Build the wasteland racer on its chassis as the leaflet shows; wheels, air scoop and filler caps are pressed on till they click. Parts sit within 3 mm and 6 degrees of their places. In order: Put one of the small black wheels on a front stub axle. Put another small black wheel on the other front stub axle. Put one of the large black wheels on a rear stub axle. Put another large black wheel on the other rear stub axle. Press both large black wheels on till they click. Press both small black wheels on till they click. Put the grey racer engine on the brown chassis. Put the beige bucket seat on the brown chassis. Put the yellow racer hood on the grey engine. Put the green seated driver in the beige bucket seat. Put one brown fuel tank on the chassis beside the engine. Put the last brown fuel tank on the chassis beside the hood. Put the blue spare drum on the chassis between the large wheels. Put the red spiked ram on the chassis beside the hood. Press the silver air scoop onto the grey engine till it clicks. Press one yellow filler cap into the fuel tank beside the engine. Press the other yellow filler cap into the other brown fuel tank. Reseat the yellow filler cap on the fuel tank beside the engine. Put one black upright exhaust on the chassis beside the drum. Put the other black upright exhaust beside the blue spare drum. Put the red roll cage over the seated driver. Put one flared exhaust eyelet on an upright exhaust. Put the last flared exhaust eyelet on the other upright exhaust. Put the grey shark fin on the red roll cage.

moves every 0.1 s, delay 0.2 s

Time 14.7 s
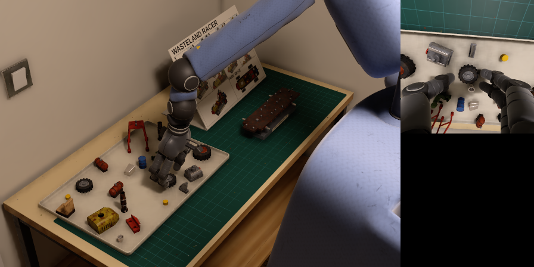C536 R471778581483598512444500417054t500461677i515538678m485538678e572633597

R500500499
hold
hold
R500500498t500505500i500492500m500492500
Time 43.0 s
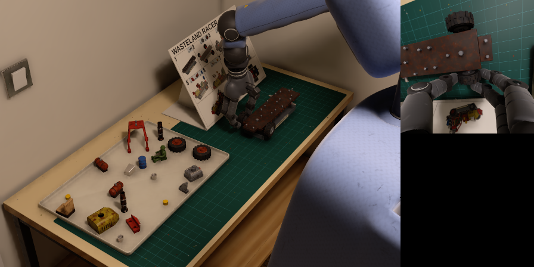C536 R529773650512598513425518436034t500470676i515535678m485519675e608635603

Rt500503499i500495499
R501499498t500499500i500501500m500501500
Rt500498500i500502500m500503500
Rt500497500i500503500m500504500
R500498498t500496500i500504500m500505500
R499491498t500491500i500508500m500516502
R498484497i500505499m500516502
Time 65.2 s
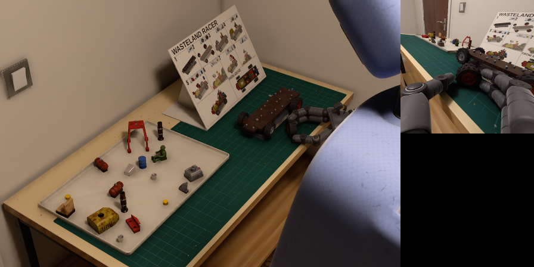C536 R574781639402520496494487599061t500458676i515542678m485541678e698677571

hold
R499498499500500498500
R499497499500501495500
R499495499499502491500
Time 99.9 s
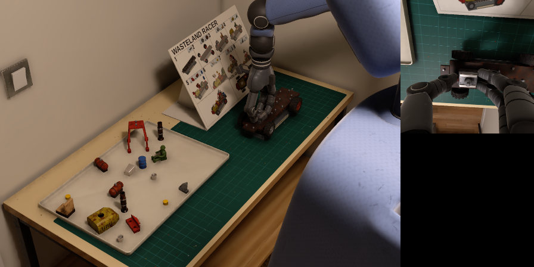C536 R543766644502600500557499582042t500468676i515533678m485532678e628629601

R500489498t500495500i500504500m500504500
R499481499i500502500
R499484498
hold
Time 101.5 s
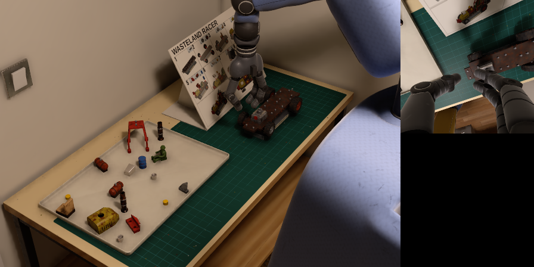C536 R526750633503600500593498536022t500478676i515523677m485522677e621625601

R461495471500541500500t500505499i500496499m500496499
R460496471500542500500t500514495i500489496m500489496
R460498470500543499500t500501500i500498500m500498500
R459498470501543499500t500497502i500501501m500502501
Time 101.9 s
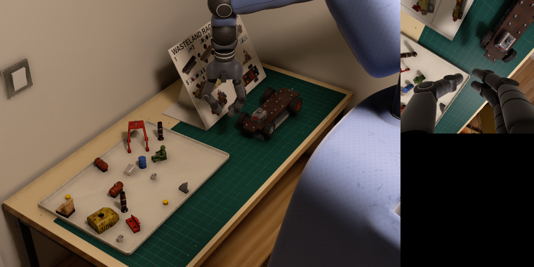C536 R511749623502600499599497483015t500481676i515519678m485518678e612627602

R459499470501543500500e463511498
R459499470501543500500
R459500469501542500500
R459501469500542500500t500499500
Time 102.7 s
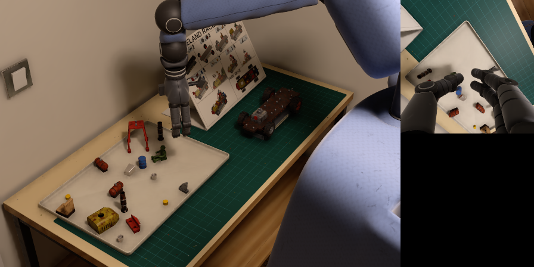C536 R474750598502600498507497400015t500480677i515518678m485518678e577638599

R460502469501540500500e459500486
R460505470501541500500e460502485
R458503470501541500500e459503483
R459505469500541500500e458504481
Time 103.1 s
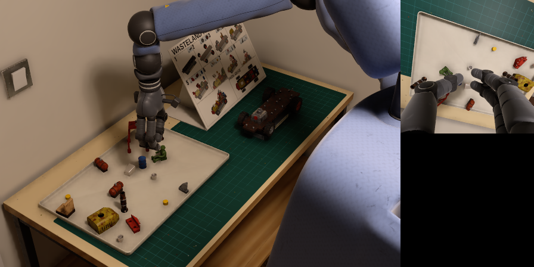C536 R459752587502600498456499410015t500480677i515518678m485518678e564637595

R459505469501541500500e458503479
R458505469501541500500e456502476
R457506467501541500500e455502473
R455506466501541500500e454504470
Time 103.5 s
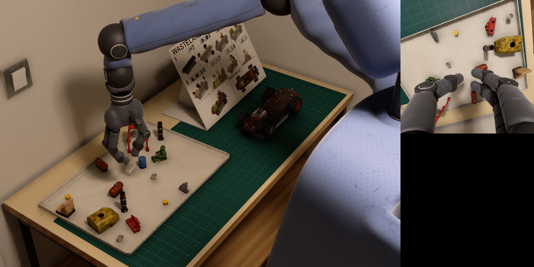C536 R441754575501600498413500452015t500480677i515518678m485518678e546637587

R454509466501541501500e453502466
R453510466501540501500e453505463
R455510467502536500500e454506460
R458512468501530500500e458514461
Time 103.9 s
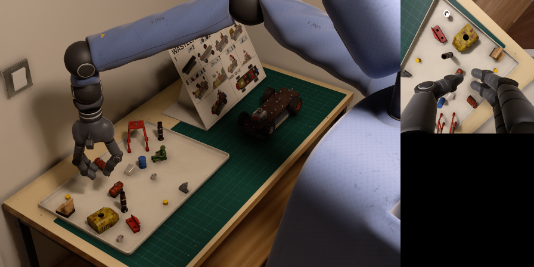C536 R421758561501600498401501510015t500480677i515518678m485518678e526637574

R464513473501522501500
R477514482501512501500
R488512491
R496507496
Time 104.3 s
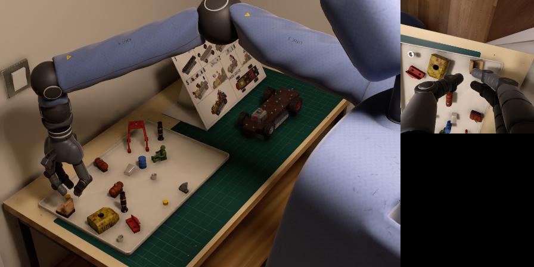C536 R404765549501600499413502549015t500480677i515518678m485518678e506644557

hold
hold
hold
R500499499
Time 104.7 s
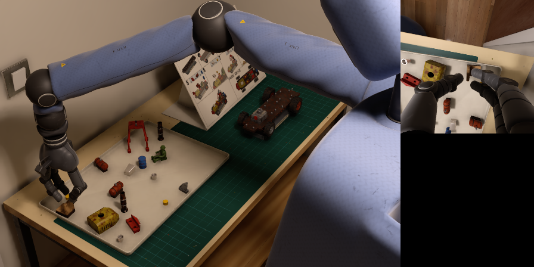C536 R402767548501600500413501549015t500480677i515518678m485518678e505645556

hold
hold
hold
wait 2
R501499498
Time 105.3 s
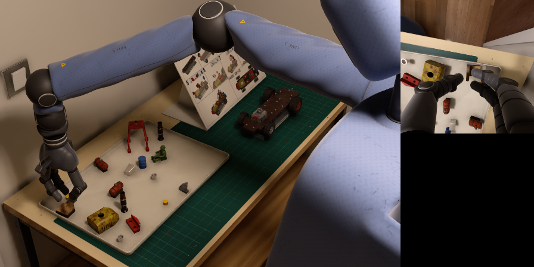C536 R402767548501600499413501549015t500480677i515518678m485518678e505645556

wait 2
R501499499
hold
R500500499
R500502499500501500500
R500506499
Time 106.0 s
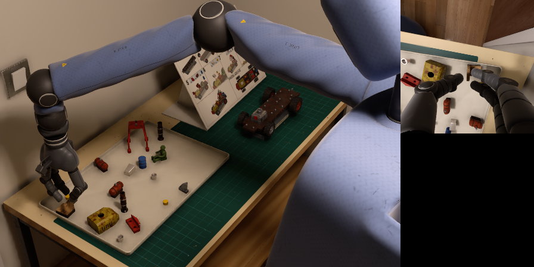C536 R402767548501600499413501549015t500480677i515518678m485518678e505645556

R500512499
R500515499
R500513499
R500508499
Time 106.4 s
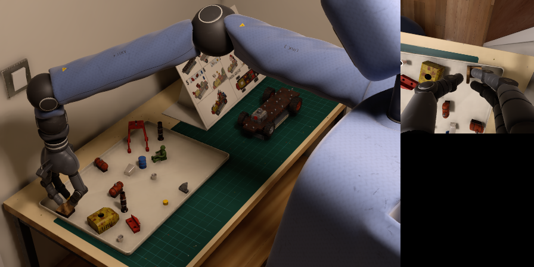C536 R402771548501600499413501549015t500480677i515518678m485518678e505648556

hold
hold
hold
Rt500505500i500496500m500496500
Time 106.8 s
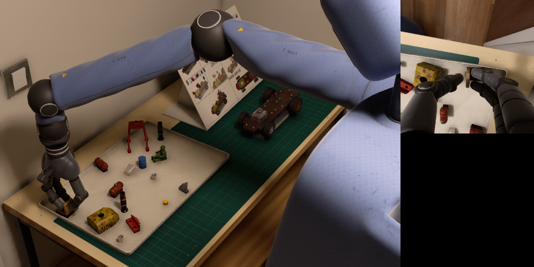C536 R402774548501600499413501549015t500480677i515518678m485518678e505651555

R500500499
Rt500505500i500496500m500495500
Rt500505500i500496500m500495500
Rt500505500i500496500m500495500
Rt500501500i500501500m500499500
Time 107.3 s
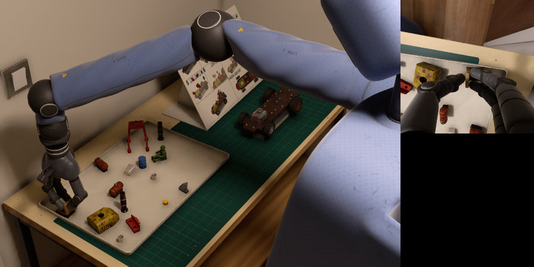C536 R402775548501600499413501549007t500485677i515514678m485514678e505651555

R501499499t500506497i500496498m500496498
Rt500511494i500492496m500492496
Rt500515493i500488495m500489495
hold
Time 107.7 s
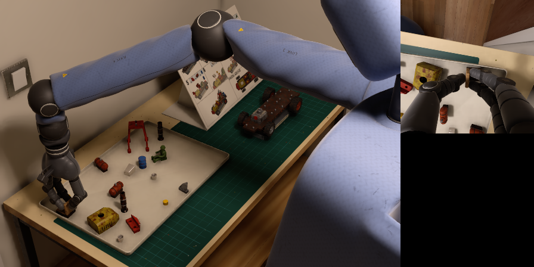C536 R402775548501600499413501549004t500487677i515513678m485513678e505651555

R501497499m500489496
R502492500
R505486502500499500500
R515481510500496500500e512486515
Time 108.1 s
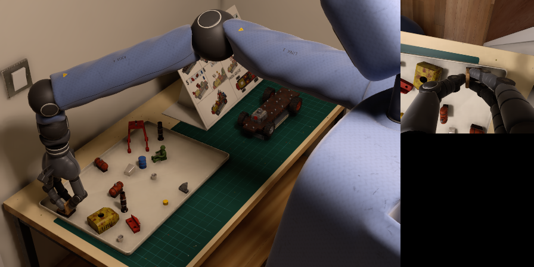C536 R403774549501600499413501549003t500487676i515513677m485513678e505651555

R526478520500493501500e523479524
R536478529500490501500
R543481532499488500500
R545482535499487500500e541483534
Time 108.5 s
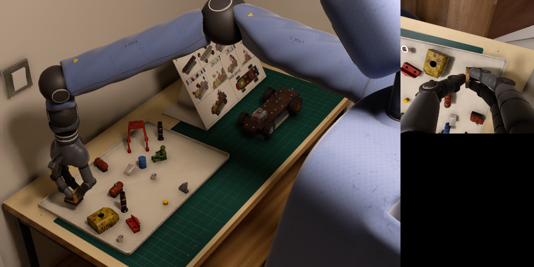C536 R412766556499600500409499541003t500487676i515513677m485512678e515641566

R545485534499487500500e542481531
R545487534500487500500
R545489534500487500500
R545488535499487500500e543486524
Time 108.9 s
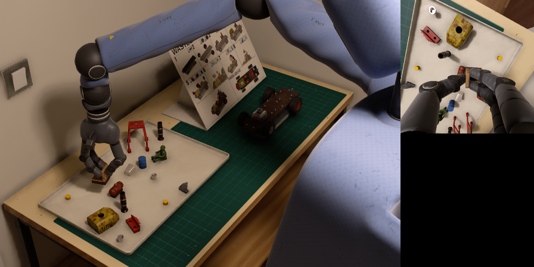C536 R432760571498600499403498523003t500487676i515513677m485512678e534633580

R545490535499487500500e542486521
R545490535500487500500e542487519
R545491534500488500500e542492518
R545491534500488500500e542492516
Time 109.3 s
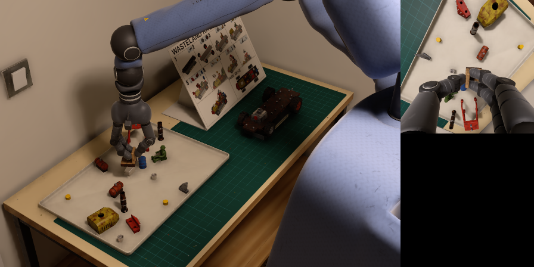C536 R451756586497600499400497503003t500487676i515513677m485512678e554626590

R545492534500487500500e542492514
R545492535500487500500e542491512
R545492535499487500500e540491510
R545494535499488500500e538492508
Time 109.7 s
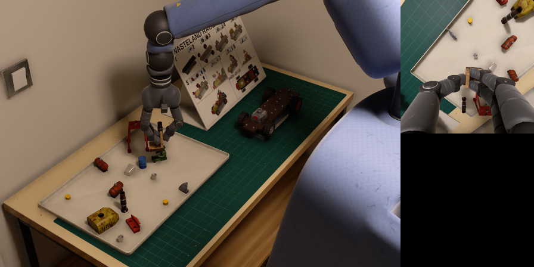C536 R468753599497600498401496487003t500487676i515513677m485512678e569623595

R545494535500488501500e539493507
R546494534500488500500e539499507
R545493534500488500500e541508508
R545495535500488500500e540510507
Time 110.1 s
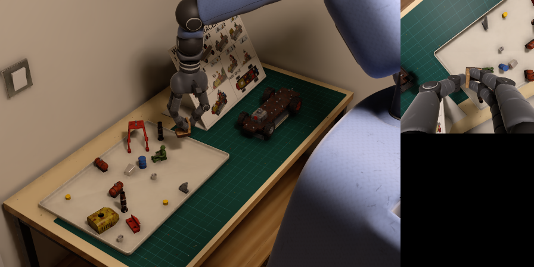C536 R488751614496600497405495469003t500487676i515513677m485512678e587618598

R546496535500488500500e537508505
R545496535500488500500e537511504
R545496534500488500500e535512503
R545497534500488500500e530506501
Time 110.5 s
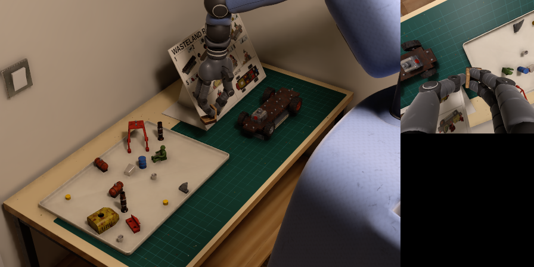C536 R510749632495600495413494450003t500487676i515513677m485513678e610621601

R544496535501488500500e526499499
R545498535501489500500e526507500
R545499534500489500500e526515501
R545501535500489500500e521512500
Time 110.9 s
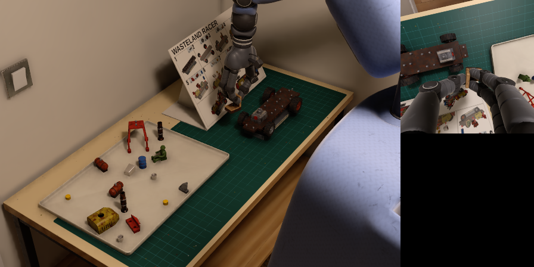C536 R527749645495600495422493437003t500487676i515513677m485513678e620622601

R545502535500489500500e516506499
R545503535501490500500e512504499
R544504533501491500500e510507500
R540508531501493500500e508519502
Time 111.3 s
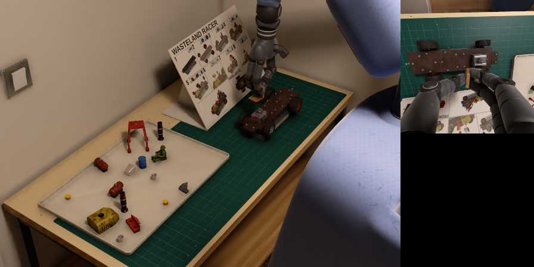C536 R549750662495600493435492424003t500487676i515513677m485513678e632626600

R535512527500495500500
R523515517
R511513507
R504507501
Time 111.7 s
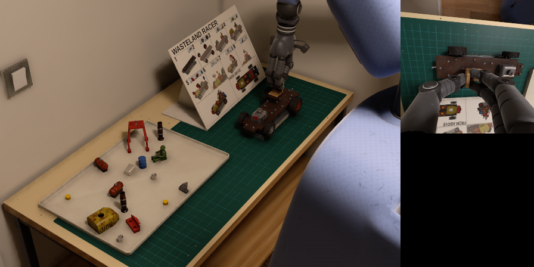C536 R563755673495600492441491420003t500487676i515513677m485513678e636630600

R501502499
R500499498501500500500
hold
R500498499
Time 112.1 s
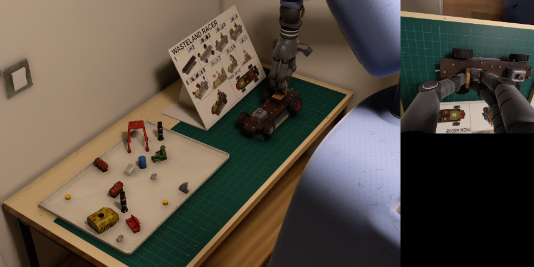C536 R565758674496600493441491420003t500487676i515513677m485513678e636633601

hold
hold
hold
Rt500513494m500488495
hold
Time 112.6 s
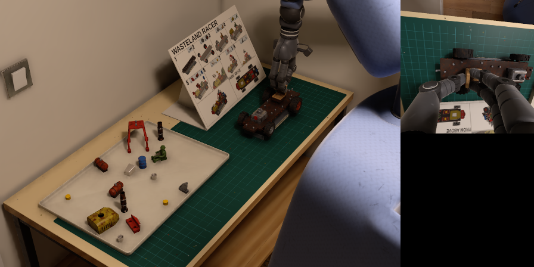C536 R565759674496600493441492419003t500487676i515513677m485513678e636633601

R499497497
hold
hold
hold
R500499498502499500500
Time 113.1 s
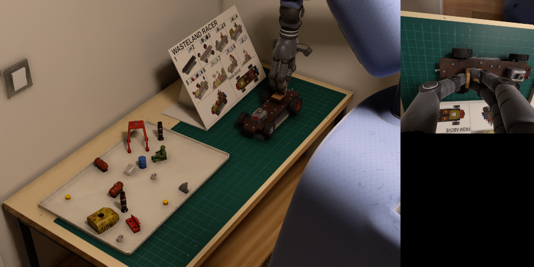C536 R565758674495600493441492419003t500487676i515513677m485512678e636633601

R500501498504498499500
R500502498
R500503498
R500504498501500500500
R500503498
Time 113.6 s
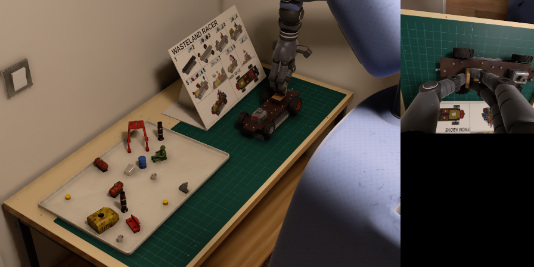C536 R565759674496600496443495418003t500487676i515513677m485512678e637633600

R500504498
hold
hold
R500501498
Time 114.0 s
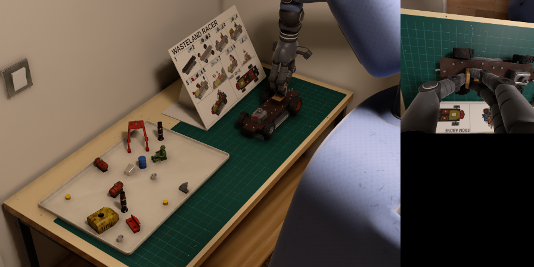C536 R565760674496600497443496418002t500488676i515513677m485512677e638633601

R500498498
R500496498
R500494498
hold
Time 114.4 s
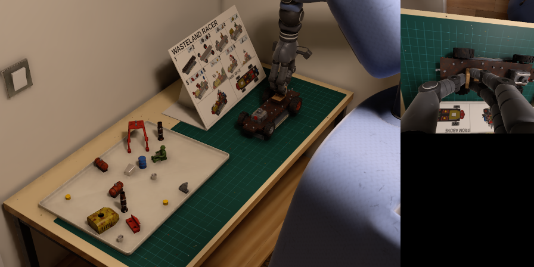C536 R565760674496600497443496418002t500487676i515513677m485512678e638633601

R500495498
hold
hold
R500498498
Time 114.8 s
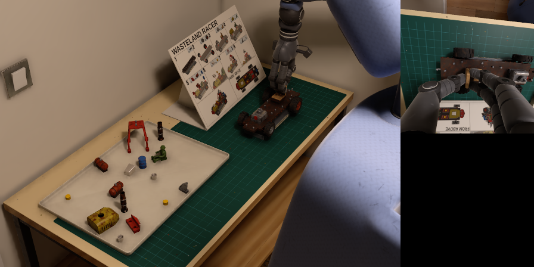C536 R565759674496600497443496418003t500487676i515513677m485512678e638633600

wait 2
R500499499500500499500
R500501499
R499503499
R500504499
